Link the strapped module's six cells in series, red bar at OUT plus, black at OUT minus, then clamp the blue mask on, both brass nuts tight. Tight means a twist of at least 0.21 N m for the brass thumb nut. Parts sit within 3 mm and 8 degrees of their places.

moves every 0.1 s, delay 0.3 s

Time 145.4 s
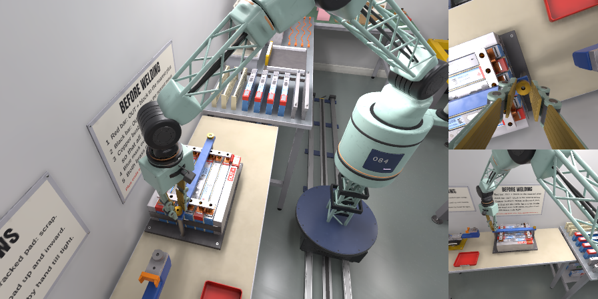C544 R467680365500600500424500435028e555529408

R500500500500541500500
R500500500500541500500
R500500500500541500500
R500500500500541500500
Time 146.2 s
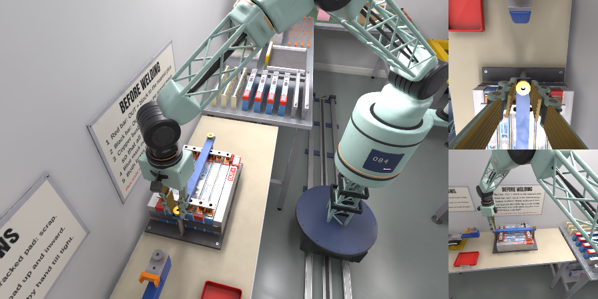C544 R467680365500600500413500549028e555530408

hold
hold
hold
R500500500500500500500
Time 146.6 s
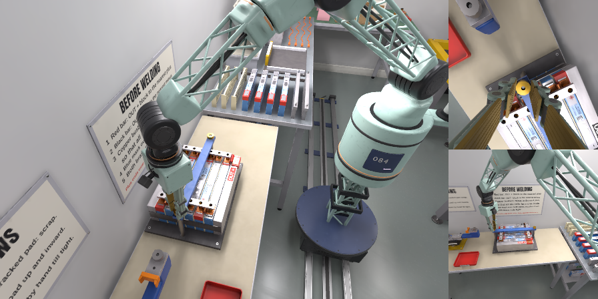C544 R467680365500600500435500576038e555530408

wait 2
R500500500500483500500
R500500500500466500500
R500500500500458500500
R500500500500459500500
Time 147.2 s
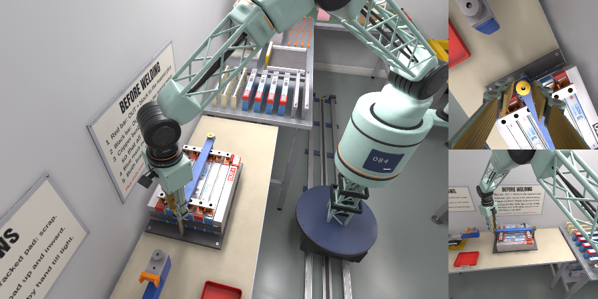C544 R467680365500600500423500564039e555530408

R500500500500459500500
R500500500500459500500
R500500500500458500500
R500500500500459500500
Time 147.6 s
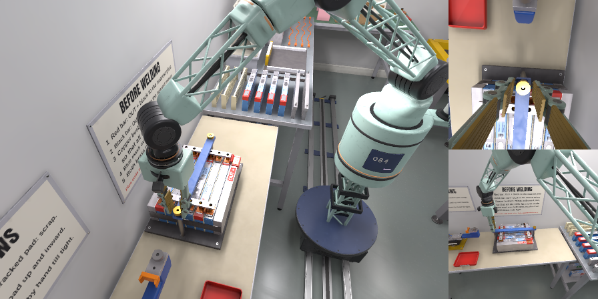C544 R467680365500600500401500515039e555529408

R500500500500459500500
R500500500500459500500
R500500500500459500500
R500500500500459500500
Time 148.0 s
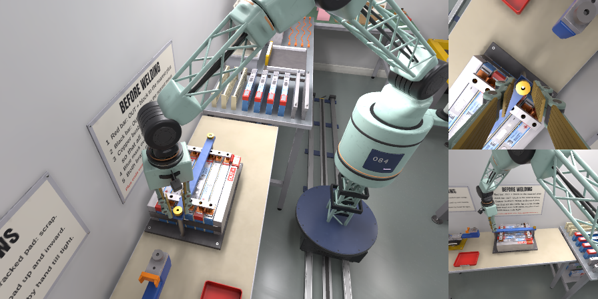C544 R467680365500600500414500449039e555529408

R500500500500459500500
R500500500500459500500
R500500500500459500500
R500500500500459500500
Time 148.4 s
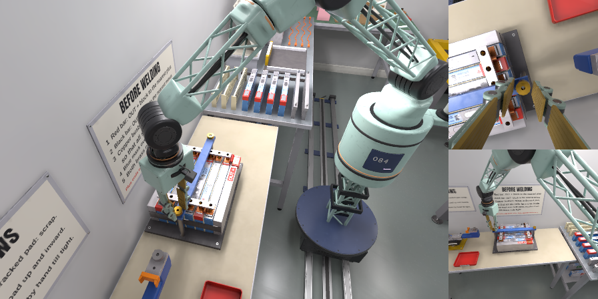C544 R467680365500600500453500412039e555529408

R500500500500459500500
R500500500500459500500
R500500500500459500500
R500500500501459500500
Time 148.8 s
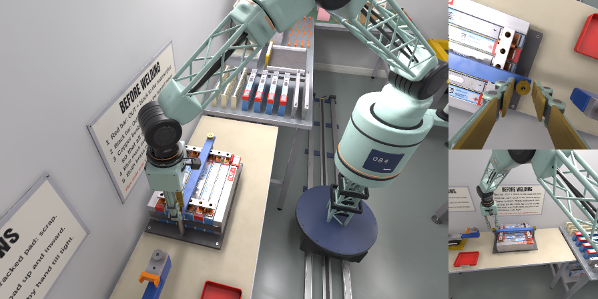C544 R467680365500600500519500402039e555529408

R500500500501459500500
R500500500500459500500
R500500500500459500500
R500500500500459500500
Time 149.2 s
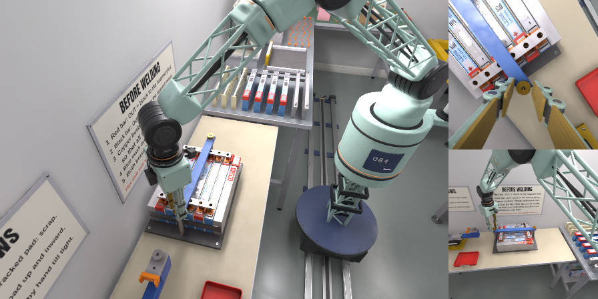C544 R467680365500600500572500431039e555529408

R500500500500459500500
R500500500500459500500
R500500500500459500500
R500500500500458500500
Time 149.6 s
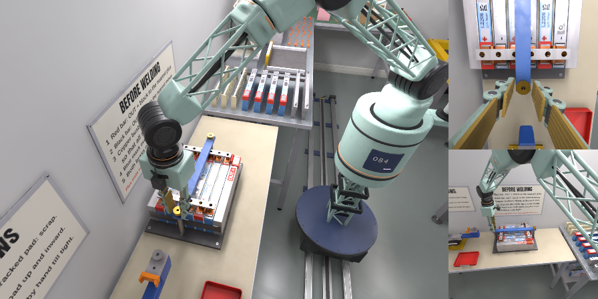C544 R467680365500600500597500478039e555529408

R500500500500459500500
R500500500500459500500
R500500500500459500500
R500500500500459500500
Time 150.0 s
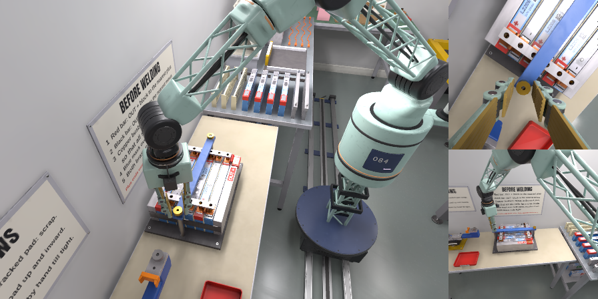C544 R467680365500600500593500538039e555529408

R500500500500459500500
R500500500500459500500
R500500500500459500500
R500500500500459500500
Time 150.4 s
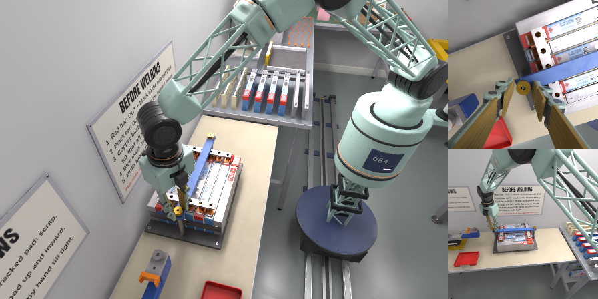C544 R467680365500600500547500588039e555529408

R500500500500459500500
R500500500500464500500
R500500500500479500500
hold
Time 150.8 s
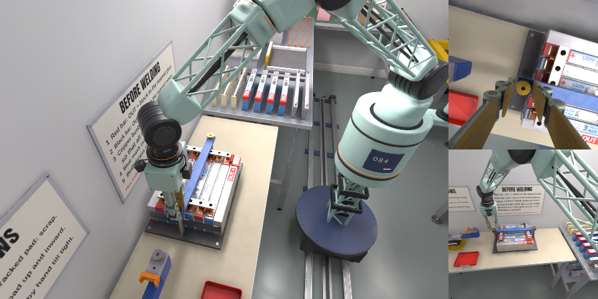C544 R467680365500600500496500600039e555529408

hold
R500500500500501500461
hold
hold
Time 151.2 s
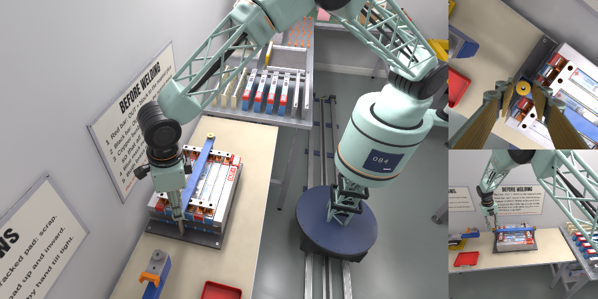C544 R467680365500600500477500597039e555529408

hold
hold
hold
R500500500500517500500
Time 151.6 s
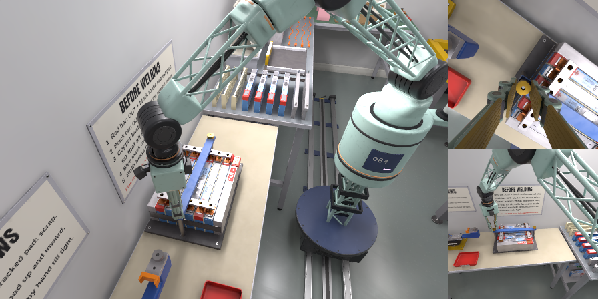C544 R467680365500600500477500597028e555529408

R500500500500534500500
R500500500500541500500
R500500500500541500500
R500500500500541500500
R500500500500541500500
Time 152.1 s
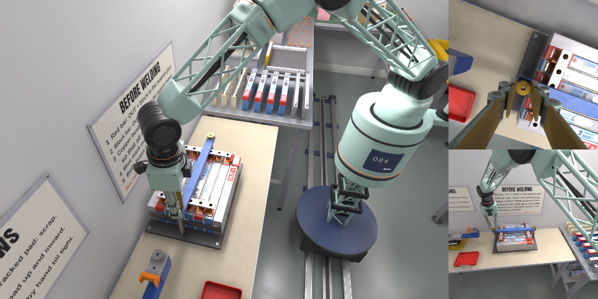C544 R467680365500600500524500597028e555529408

R500500500500542500500
R500500500500541500500
R500500500500541500500
R500500500500541500500
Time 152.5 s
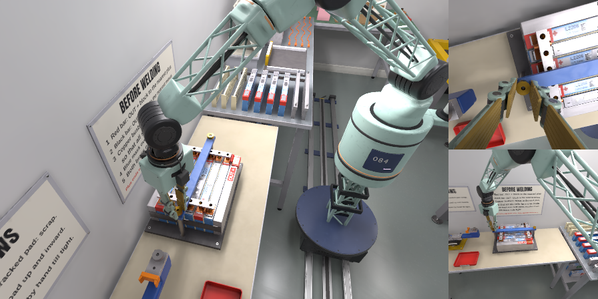C544 R467680365500600500571500571028e555529408

R500500500500541500500
R500500500500541500500
R500500500500541500500
R500500500500541500500
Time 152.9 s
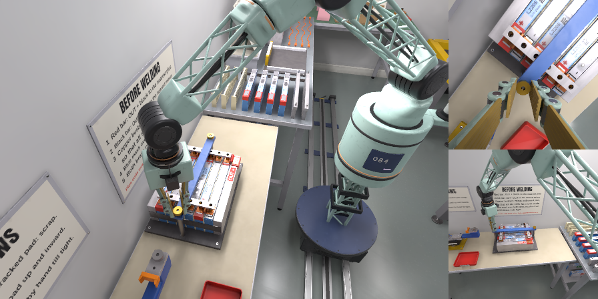C544 R467680365500600500598500518028e555529408

R500500500500542500500
R500500500500542500500
R500500500500541500500
R500500500500541500500
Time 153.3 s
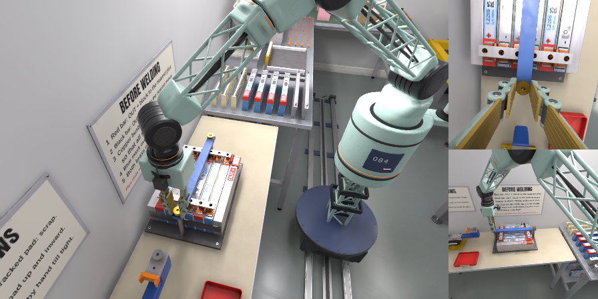C544 R467680365500600500590500457028e555529408

R500501500500541500500
R500501500500541500500
R500501500500541500500
R500501500500541500500
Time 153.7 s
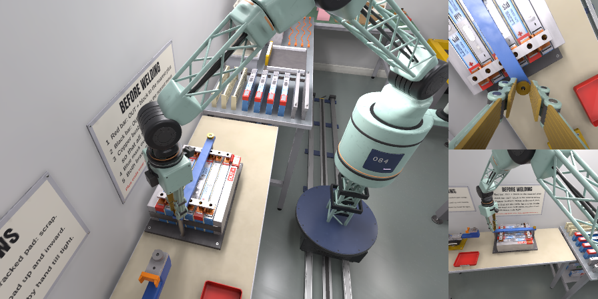C544 R467680365500600500549500413028e555529408

R500501500500541500500
R500501500500542500500
R500501500500541500500
R500501500500541500500
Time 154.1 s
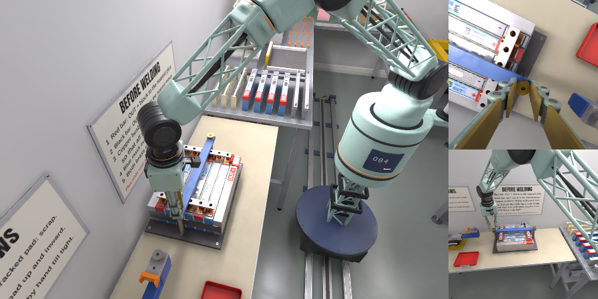C544 R467680365500600500491500400028e555530408

R500501500500541500500
R500501500500541500500
R500501500500541500500
R500501500500542500500
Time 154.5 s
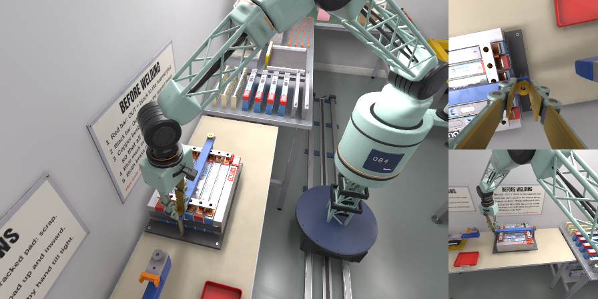C544 R467680365500600500435500424028e555530408

R500501500500542500500
R500501500500541500500
R500501500500541500500
R500501500500541500500
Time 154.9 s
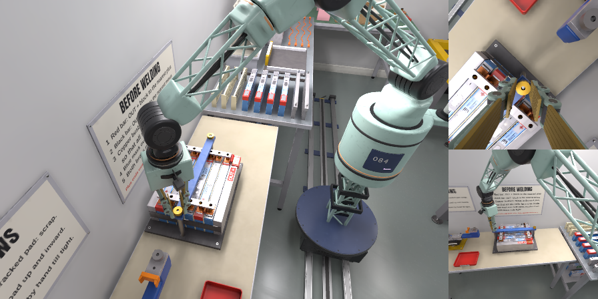C544 R467680365500600500403500476028e555530408

R500501500500541500500
R500501500500541500500
R500501500500541500500
R500501500500536500514
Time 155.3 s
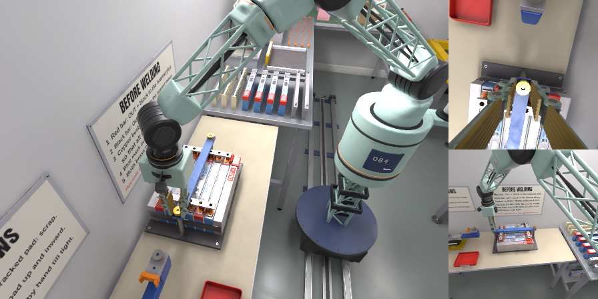C544 R467680365500600500407500536028e555530408

R500501500500521500511
hold
hold
R500499500
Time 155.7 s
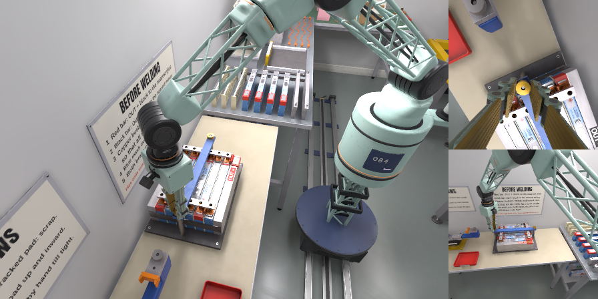C544 R467680365500600500435500576039e555530408

R500499500500500500500
hold
hold
R500500500500483500500
R500500500500466500500
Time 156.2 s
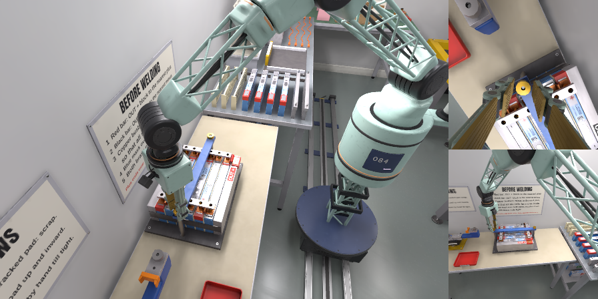C544 R467680365500600500435500576039e555529408

R500500500500458500500
R500500500500458500500
R500500500500459500500
R500500500500459500500
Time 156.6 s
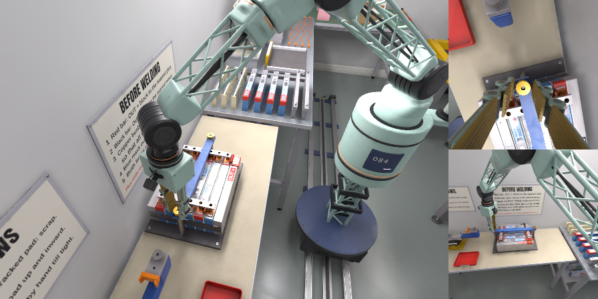C544 R467680365500600500407500537039e555529408

R500500500500459500500
R500500500500459500500
R500500500500459500500
R500501500500459500500
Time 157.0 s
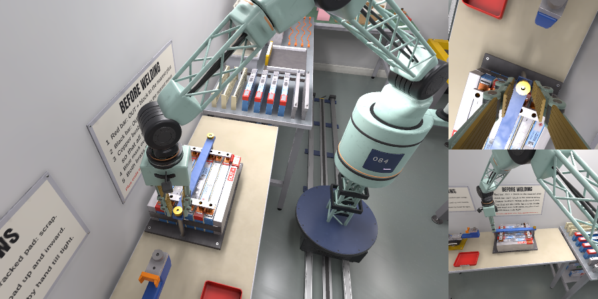C544 R467680365500600500401500485039e555529408

R500500500500459500500
R500500500500458500500
R500500500500459500500
R500500500500459500500
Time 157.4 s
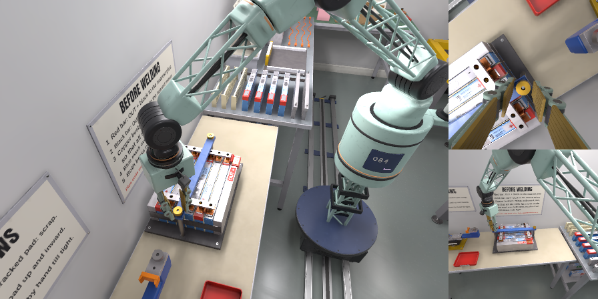C544 R467680365500600500428500431039e555529408

R500500500500459500500
R500500500500459500500
R500500500500459500500
R500500500500459500500
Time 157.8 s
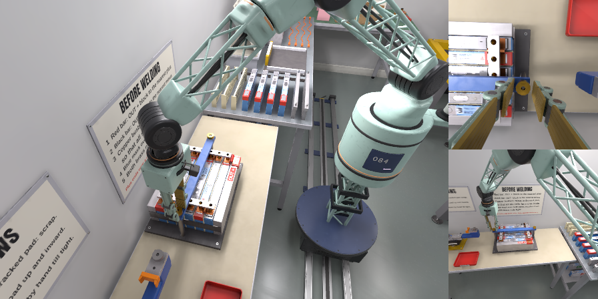C544 R467680365500600500481500402039e555529408

R500500500500459500500
R500500500500459500500
R500500500500459500500
R500500500500459500500
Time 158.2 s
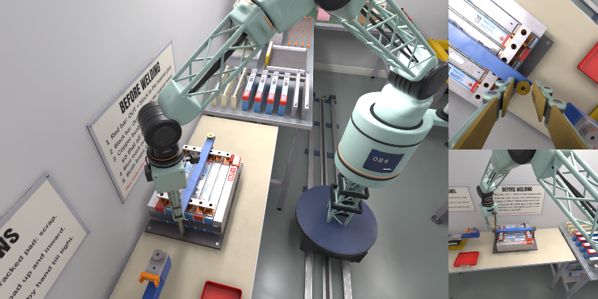C544 R467680365500600500541500409039e555529408

R500500500500459500500
R500500500500459500500
R500500500500459500500
R500500500500459500500
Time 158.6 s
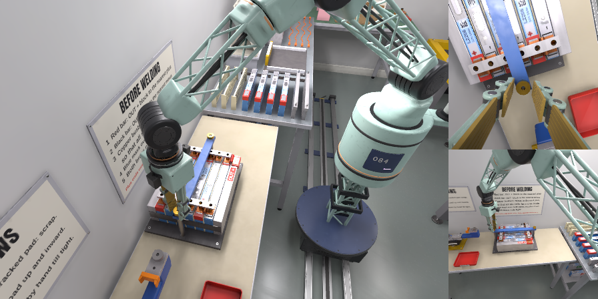C544 R467680365500600500586500449039e555530408

R500501500500459500500
R500500500500459501500
R500500500500459501500
R500500500500459500500
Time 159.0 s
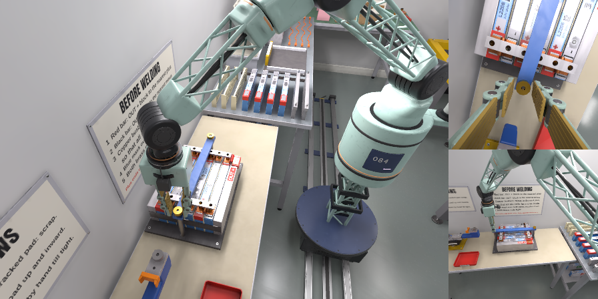C544 R467680365500600500600500508039e555530408

R500500500500459500500
R500500500500459500500
R501499500500459500500
R500500500500459500500
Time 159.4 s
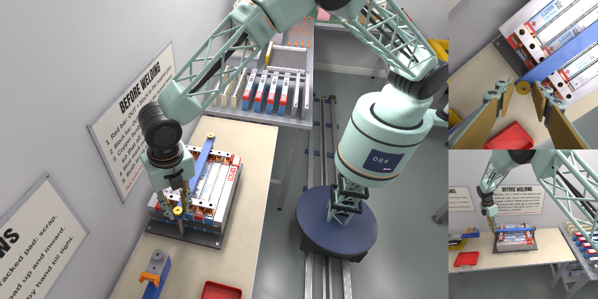C544 R467680365500600500577500564039e555529408

R500500500500459500500
R500500500500459500500
R500500500500459500500
R500500500500464500500
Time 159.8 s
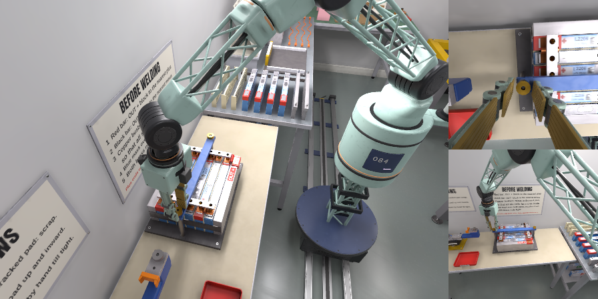C544 R467680365500600500519500598039e555529408

R500500500500479500500
hold
hold
R500500500500500500460
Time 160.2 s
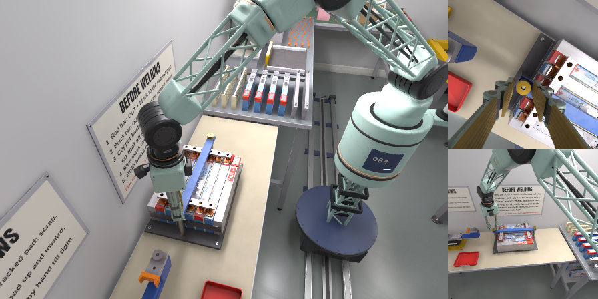C544 R467680365500600500478500597039e555529408

R500500500500500500500
hold
hold
hold
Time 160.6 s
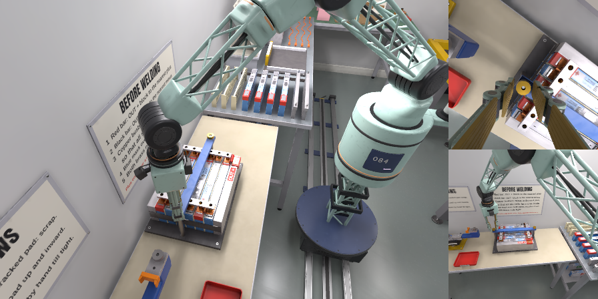C544 R467680365500600500477500597029e555529408

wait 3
R500500500500517500500
R500500500500534500500
R500500500500541500500
R500500500500541500500
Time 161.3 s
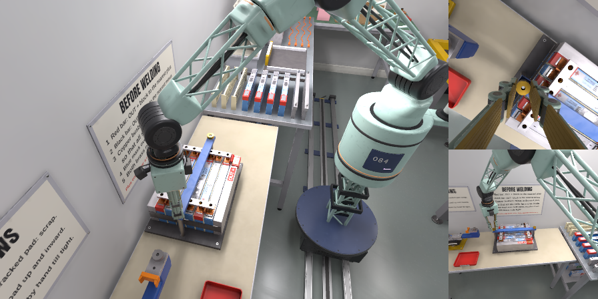C544 R467680365500600500479500598027e555529408

R500500500500542500500
R500500500500542500500
R500500500500541500500
R500500500500541500500
